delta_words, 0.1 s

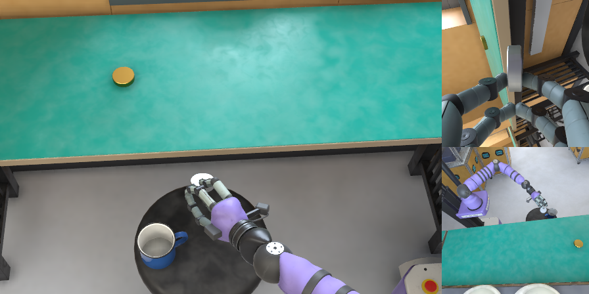R -30 1172 622, -58 32 75, 3 92 -38, 9, tips 18 -13 146, 18 12 146, -18 6 144, -18 -6 144. Camera 1966, 1 85 53, 100 -2 0

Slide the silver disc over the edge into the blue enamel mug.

R left 5 up 1 near 17 tipnear 10 tipright 1 close 9t500509496i500486494m500492496r500508496
